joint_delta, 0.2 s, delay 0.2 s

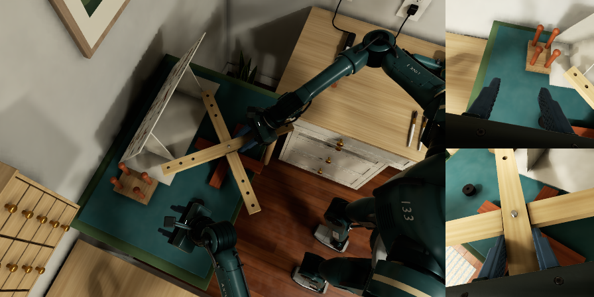R joints 79 35 -94 98 -116 38 23, 550 -17 97, 45 54 -71, 77 -64 0, 36. L joints 75 61 -70 107 50 -69 -128, 589 307 203, 71 6 -70, 6 -100 -2, 56. Torso joints 469. Base. Camera 374 374 1117, 19 -32 -93, -87 -49 -2

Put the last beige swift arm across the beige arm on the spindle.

R497498501498496499502466 L500500500501500500500500 B500500500
